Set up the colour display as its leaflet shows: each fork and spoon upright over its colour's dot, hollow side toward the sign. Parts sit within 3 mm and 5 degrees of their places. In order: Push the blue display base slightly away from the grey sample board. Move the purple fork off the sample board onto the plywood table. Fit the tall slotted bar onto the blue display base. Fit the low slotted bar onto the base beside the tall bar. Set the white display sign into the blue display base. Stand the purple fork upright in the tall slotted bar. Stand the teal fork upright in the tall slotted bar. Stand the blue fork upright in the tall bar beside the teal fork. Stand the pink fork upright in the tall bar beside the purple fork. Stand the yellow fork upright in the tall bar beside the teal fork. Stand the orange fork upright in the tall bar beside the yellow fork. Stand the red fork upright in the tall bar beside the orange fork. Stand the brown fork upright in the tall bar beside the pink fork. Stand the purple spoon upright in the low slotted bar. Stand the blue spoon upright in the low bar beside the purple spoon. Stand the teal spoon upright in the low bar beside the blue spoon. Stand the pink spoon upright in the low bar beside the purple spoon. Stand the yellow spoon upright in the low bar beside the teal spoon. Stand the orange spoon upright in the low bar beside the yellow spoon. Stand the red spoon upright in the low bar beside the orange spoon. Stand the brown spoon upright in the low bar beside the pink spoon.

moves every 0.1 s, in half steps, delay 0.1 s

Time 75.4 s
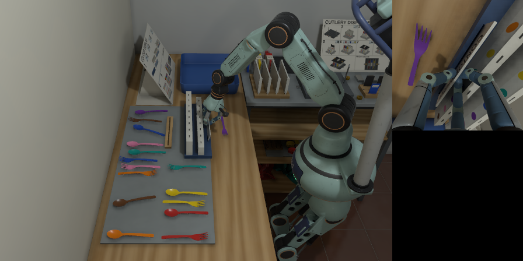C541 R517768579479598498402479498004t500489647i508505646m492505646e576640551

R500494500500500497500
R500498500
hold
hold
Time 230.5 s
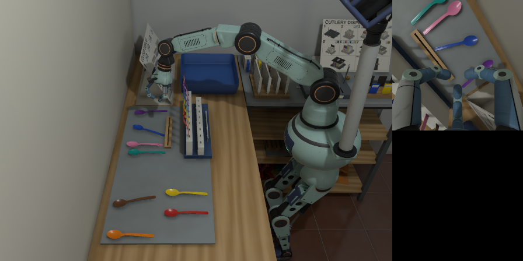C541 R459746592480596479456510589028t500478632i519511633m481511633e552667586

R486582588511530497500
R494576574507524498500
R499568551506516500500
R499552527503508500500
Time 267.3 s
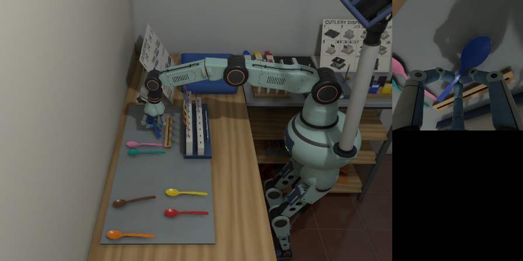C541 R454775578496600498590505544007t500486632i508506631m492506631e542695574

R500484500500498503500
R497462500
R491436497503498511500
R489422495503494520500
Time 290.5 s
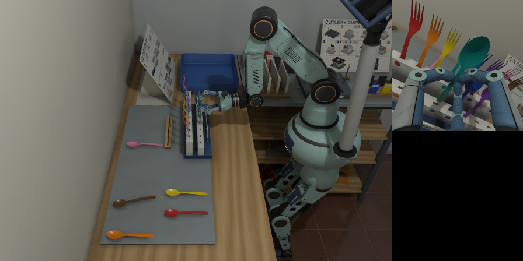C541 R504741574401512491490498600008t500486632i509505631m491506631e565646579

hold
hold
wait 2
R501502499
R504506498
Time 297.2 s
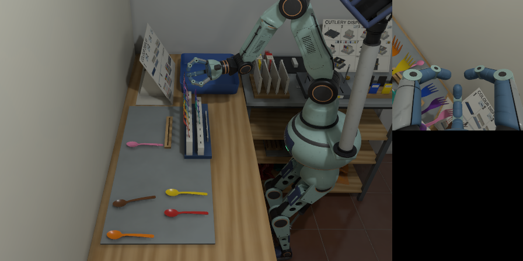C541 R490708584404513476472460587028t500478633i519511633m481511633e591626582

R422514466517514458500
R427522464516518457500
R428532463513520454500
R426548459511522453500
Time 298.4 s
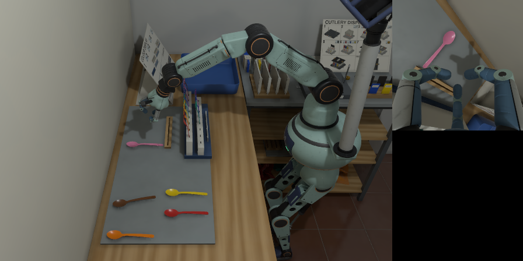C541 R452748561463592514480478595028t500478633i519511633m481511633e557655561

R488590466472530468500
R493584475475524477500
R499576480481516485500
R501556487487508493500
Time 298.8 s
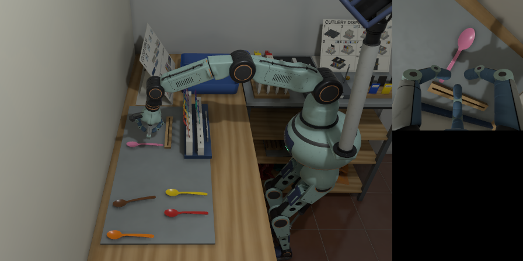C541 R450767554484599502497498600028t500478633i519511633m481511633e545682560

R498540496494502497500
R499520501
hold
hold
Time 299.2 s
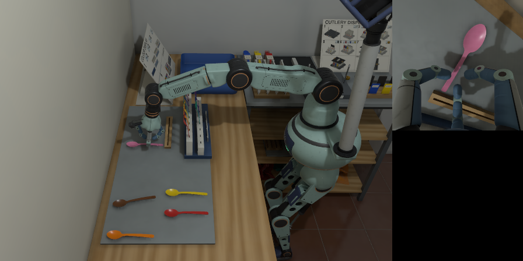C541 R450775553487599498499502600028t500478633i519511633m481511633e543691560

R500498500
hold
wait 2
R500510500
R500520500500498500500
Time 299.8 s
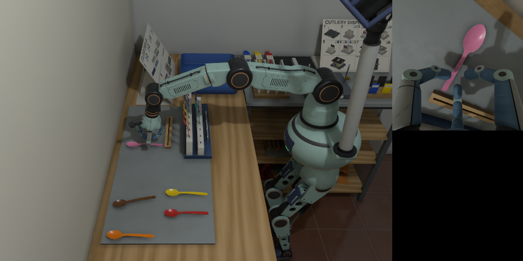C541 R450775553486599498499502600028t500478633i519511633m481511633e543691561

R499522501
R499518501
R500516500
R500512500t500506500i495497500m505497500
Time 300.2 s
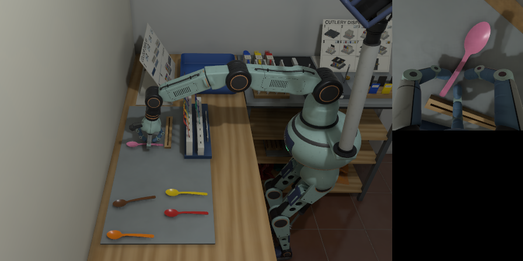C541 R450779553486599498498502600028t500478633i519511633m481511633e542693561

R500508500
hold
R500502500t500501499i498499498m502499498
Rt500502498i496498497m504498497
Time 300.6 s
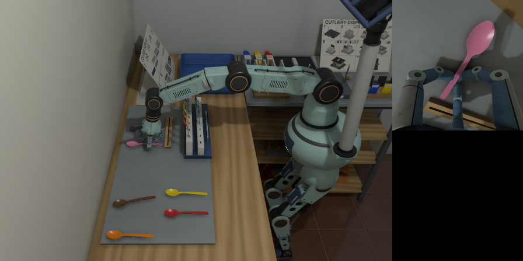C541 R450780553486599498498502600018t500483633i515509633m485509633e542694561

Rt500503498i495497497m505497497
hold
R501500493500502500500t500503499
R502500486500506500500t500503499i498498499m503498499
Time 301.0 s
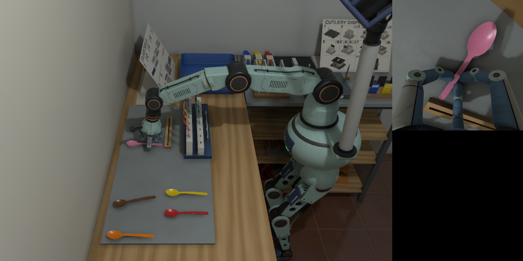C541 R450781553486599498498502600012t500485631i511507630m489507631e542695561

R504500479500510500500
R505502474500510500500
R506502470500512500500i499499500m501498500
R506502467500514497500t500502500i500499501m499499501
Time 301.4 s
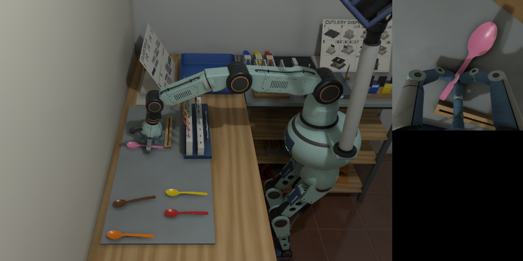C541 R451781549486599499504502600010t500485632i510507630m490507630e542694558

R510502469500512497500t500501500i501500501
R516502471500510497500m498499501
R522502477498508496500i502500501m498499501
R529504481500506494500
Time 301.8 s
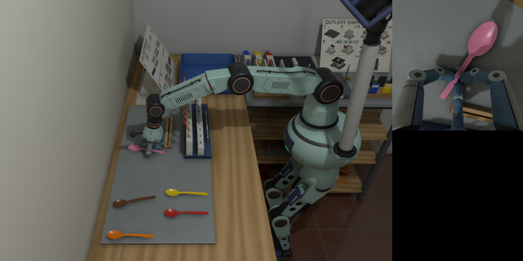C541 R454781542488599500514502599012t500485632i511507631m489508632e543693555

R532502483498506493500m499499500
R531502485498504493500t500501500
R525502488500504492500t500500501m499499500
R522502488500504492500
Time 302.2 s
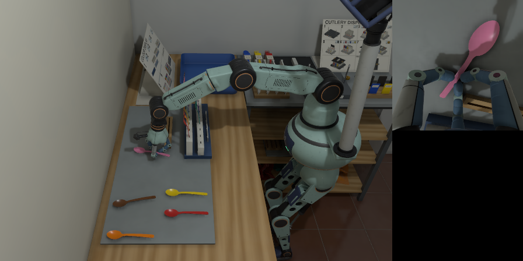C541 R460781539492600499518502598013t500485632i512508631m489508632e544687553

R518504489498504493500
R517502491498502493500t500501499i501500501
hold
Rm499500500
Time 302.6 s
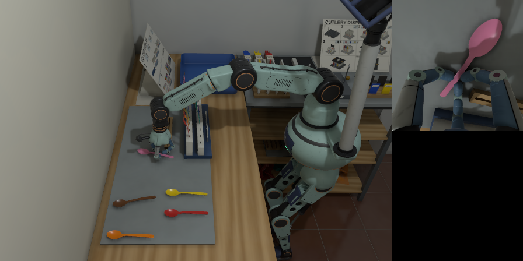C541 R464781537498600499521502598013t500484633i512508632m488508632e545686552

Rt500500501
Rt500499501i501500500
Rt500496500i503501499m497502500
Rt500494500i505503500m495503500
Rt500493500i507503500m494503500
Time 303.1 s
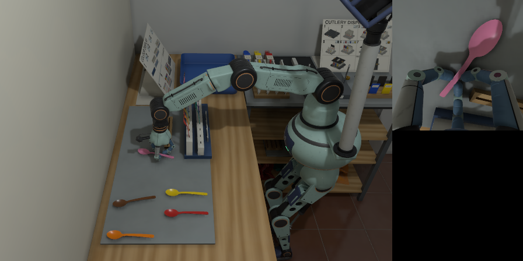C541 R464781536498600499520502598017t500482633i513508631m487509632e545686552

Ri505502501
Rt500496500m497501501
hold
R500494500t500500499
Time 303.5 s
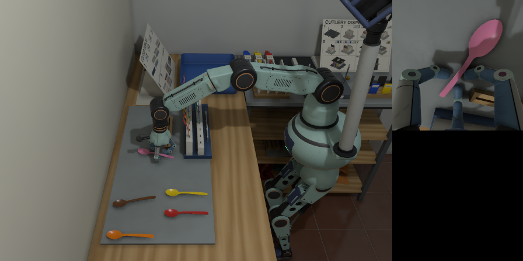C541 R464781536498600499520502598029t500476633i519511632m482511632e545686552

R497488500t500502500
R493482502497500500500
R489478503
R483478503497500500500
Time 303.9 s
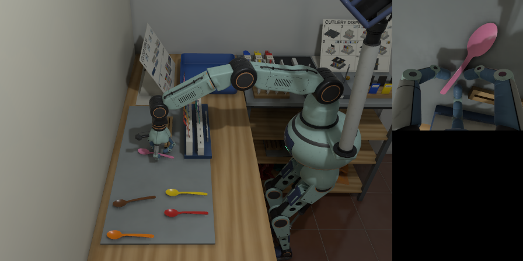C541 R464779536498600498520502598028t500477633i519511632m481511633e545686552

R480484503496502499500
R483490503
R487496505499500499500
R493498502
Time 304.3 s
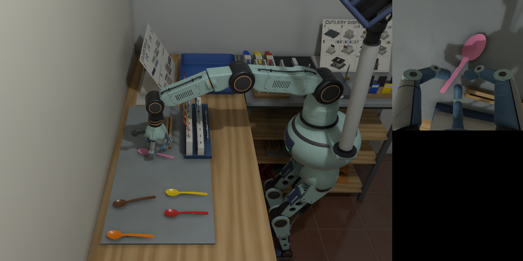C541 R460775537499600496521505598028t500478633i519511632m481511633e544690553

hold
hold
hold
hold
R501512501499502501500
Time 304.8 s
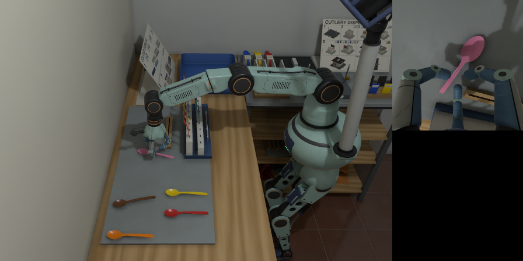C541 R459775537499600495521505598028t500478633i519511632m481511633e543692553

R500522503500506500500
R500522503
R500520500
R500514500
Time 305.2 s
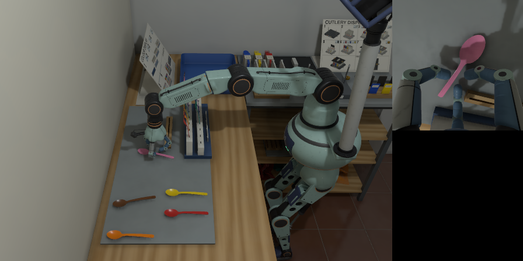C541 R459778538499600495523505597028t500478633i519511632m481511633e543694554

R500510500t500505500i496498500m504497500
R500508500
R500506500t500505500m504497500
R500504500t500504500i496498500m505497500
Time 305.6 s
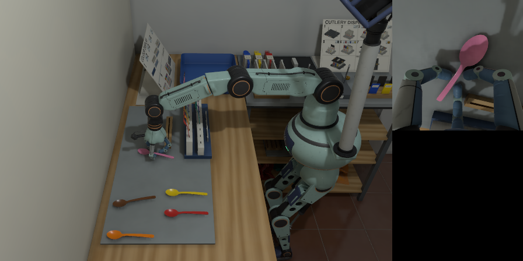C541 R459781538499600495523505597022t500481633i517510632m484510633e543695553

Rt500504500i496498500
Rt500504500i496498500m504498500
Rt500499500i496497500m504497500
Ri496497500m500499500
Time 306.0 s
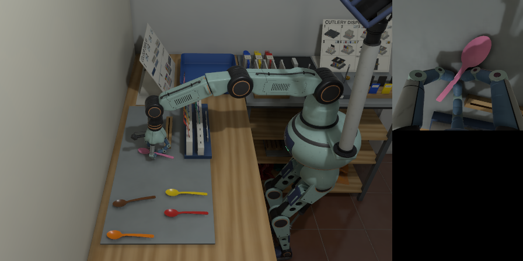C541 R459781538499600495523505597013t500485633i513508632m488507633e543696553

Rt500502498i499499499m501499499
Rt500506497i498499498m502498498
Rt500507497i496497496m506497496
Rt500506497
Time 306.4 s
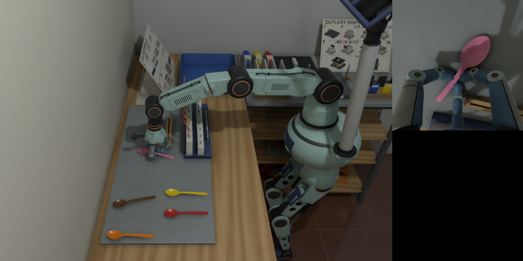C541 R459781538499600495523505597011t500485632i510507632m489507632e543696553

Ri496496496m505496496
R500496500m504496497
R500490500i497497498m503496498
R500484500
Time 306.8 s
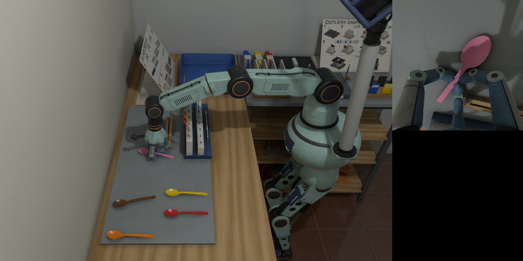C541 R459781538499600495523505597007t500486632i508506630m493506630e543695553

R500480500
R500476500
R500476500
R500484500
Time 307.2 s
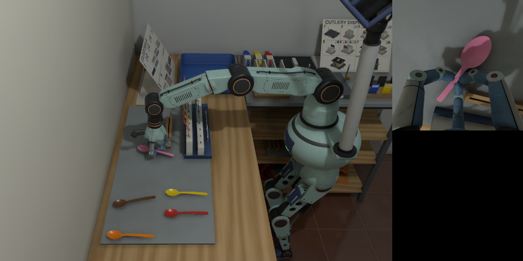C541 R459777538499600495523505597007t500486633i508506631m493506631e543693554

hold
hold
hold
R497482503499500501500
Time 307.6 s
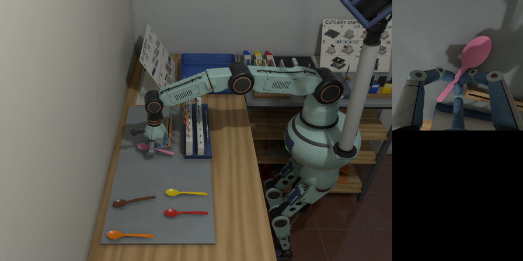C541 R459775538499600495523505597007t500486633i508506631m493506631e543692554

R492462509500500506500
R475448526505502515500
R458446548509502525500
R443440570513502536500
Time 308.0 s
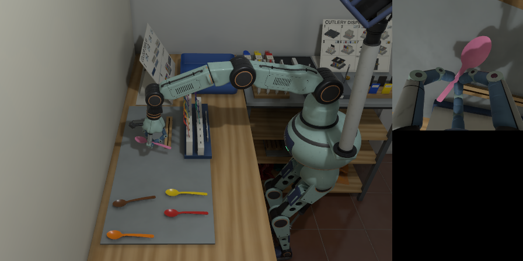C541 R455767542491600498524504597007t500486633i508506631m493506631e544686555

R435434584514500543500
R439426591513496548500t500506496i499496498m501496498
R448426594513494550500
R464422597512490552500
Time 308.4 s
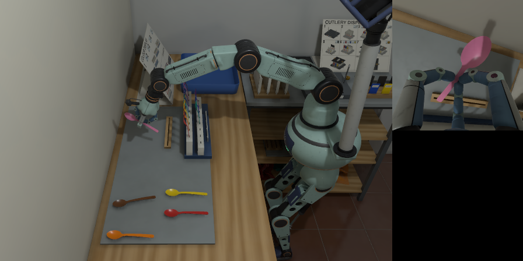C541 R443754558464593506522503597007t500486632i508506631m493506631e548671561

R478422603512486555500
R502422606515484555500
R523422604516484553500
R546422597519484550500
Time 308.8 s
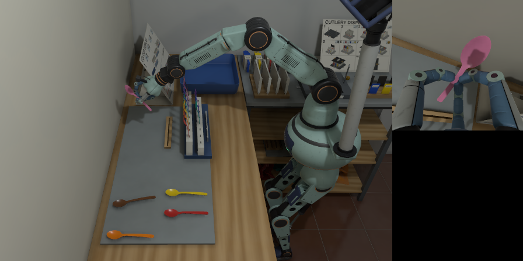C541 R438735583427568509511499599007t500486632i508506630m493506631e558653571

R563428591521486545500
R574434588524492542500
R581440584524494536500
R588444579525498532500
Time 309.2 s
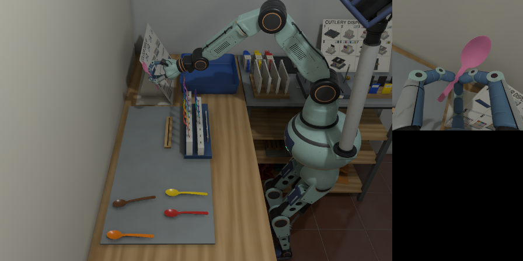C541 R452718602408539510505485599007t500486632i508506630m493506631e572639579

R592448575522502529500
R591458569521504525500
R591468561519502521500
R589484551515502516500
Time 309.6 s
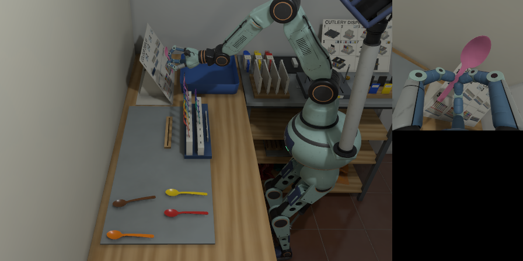C541 R470708616403520515509471595007t500486632i508506630m493506631e583631584

R588498541512500514500
R580520523505496510500
R572542505495492506500
R563572482483484501500
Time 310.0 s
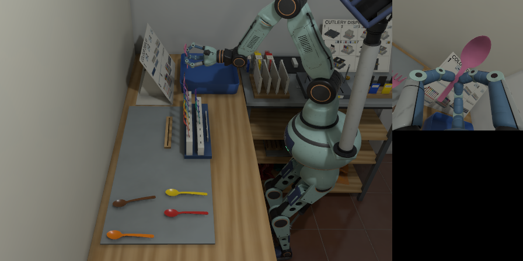C541 R491708624401508515511465593007t500486632i508506630m493506631e589628589

R558592461474476495500i499496499m501495498
R549600450469474493500
R541598445464476491500
R525588450469480493500
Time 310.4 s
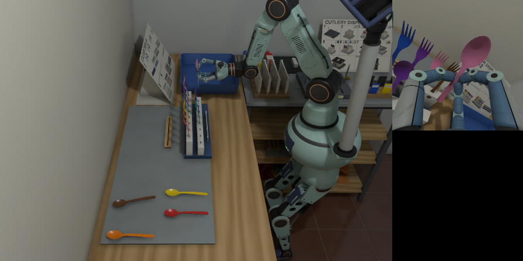C541 R502724617401511500497480598007t500486632i509506631m492506631e584635598

R510574460476484494500
R492556476486490495500
R481538488
R486520495
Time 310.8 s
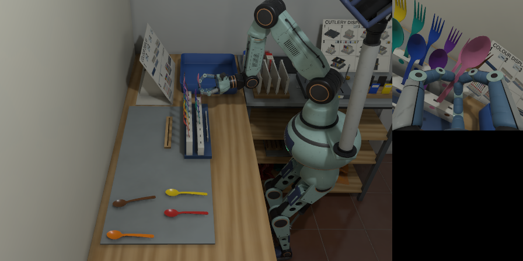C541 R504741608402514486485499599007t500486632i509506631m492506631e575646605

hold
hold
hold
hold
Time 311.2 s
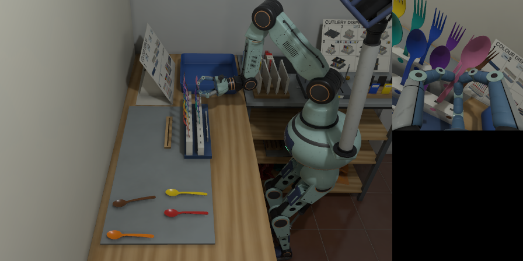C541 R503743607402514485485499599007t500486632i509506631m492506631e573648605

hold
R499504499
R497508497
R496508499
R497506500
R500506500
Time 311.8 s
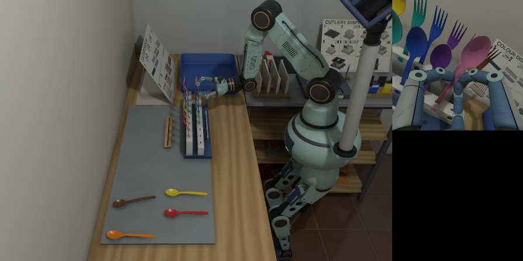C541 R503744607402514486485499599007t500486632i509506631m492506631e572649605

Rm500495499
R500504500
R500506500
Rt500505497i497497497m503497497
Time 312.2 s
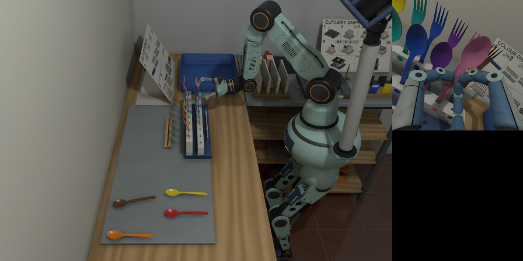C541 R502745607402514486485499599007t500486632i509506631m492506631e571650605

R500500500
hold
hold
hold
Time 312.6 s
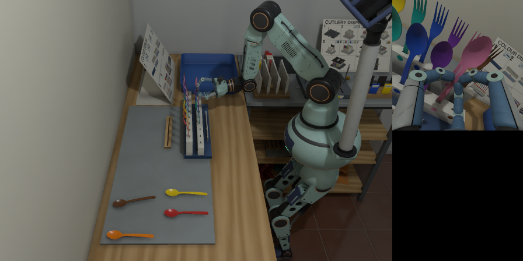C541 R502745607402515486485499599007t500486632i508506630m493506630e571650606

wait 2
R500500500
R500498500
R500496500
R501494501
hold
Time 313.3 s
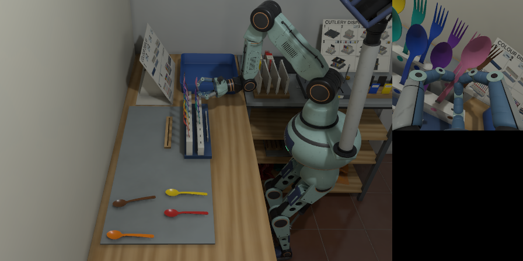C541 R503744607402515486485499599007t500486632i508506630m493506630e571650605

R501500501
R500504500
R500504500
R500504500
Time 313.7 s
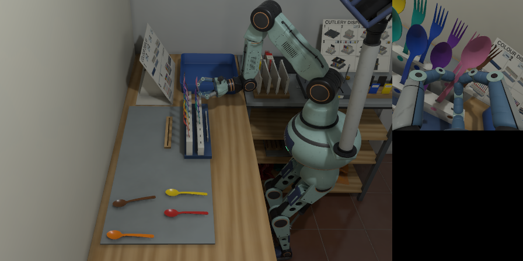C541 R503744607402515486485499599007t500486632i508506630m493506630e572650606

R500504500
R500504500
R500504500
R500506500
